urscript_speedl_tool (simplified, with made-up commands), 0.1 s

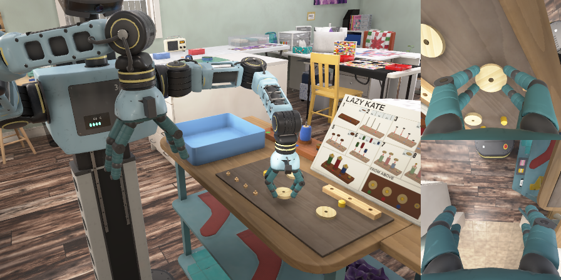R -127 255 556, 0 100 0, 85 0 53, 112, tips 19 -66 131, 19 66 131, -19 66 131, -19 -66 131. L 199 537 894, 0 100 0, -99 0 10, 37, tips 19 28 130, 19 -26 130, -19 -29 130, -19 28 130. Base. Camera 1408, -2 37 93, 100 5 0

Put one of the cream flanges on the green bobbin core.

right: speedl(in_tool([0.005, -0.001, -0.003, 0.00, 0.00, 0.00]), a=5)
right: rq_move(0)
right: set_thumb([0.000, 0.000, 0.000])
right: set_index([0.000, 0.000, 0.000])
right: set_middle([0.000, 0.000, 0.000])
right: set_ring([0.000, 0.000, 0.000])
left: speedl(in_tool([-0.228, -0.007, -0.054, 0.00, 0.00, 0.00]), a=5)
left: rq_move(204)
left: set_thumb([0.000, 0.000, 0.000])
left: set_index([0.000, 0.000, 0.000])
left: set_middle([0.000, 0.000, 0.000])
left: set_ring([0.000, 0.000, 0.000])
set_base([0.000, 0.000, 0.00])
